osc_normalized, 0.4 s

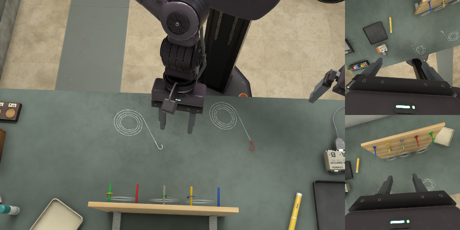R 487 41 323, 38 14 -91, 27 -96 -3, 54. L 360 337 467, 0 0 -100, 0 -100 0, 110. Camera 700 132 1028, -31 -15 -94, -43 90 0

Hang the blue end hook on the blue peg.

[0.287, 0.345, -0.278, 0.060, -0.267, 0.164, 0.17, 0.001, 0.002, 0.000, 0.000, 0.000, 0.000, -1.00]
